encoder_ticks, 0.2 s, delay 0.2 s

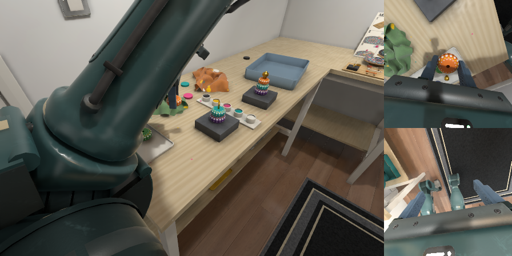R joints 90 42 -81 129 -84 97 -93, 329 -125 120, 0 0 -100, 0 -100 0, 110. L joints 134 -9 121 104 48 64 62, 376 453 167, 0 0 -100, -71 -70 0, 45. Torso joints 311. Base. Head 47 39. Camera 87 63 450, 53 57 -63, 73 -68 0
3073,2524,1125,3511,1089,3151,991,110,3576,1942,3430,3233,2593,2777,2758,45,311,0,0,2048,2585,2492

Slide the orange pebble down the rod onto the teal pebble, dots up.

3074,2525,1126,3511,1090,3152,991,110,3487,1930,3460,3007,2608,2874,2964,35,311,0,0,2048,2583,2492
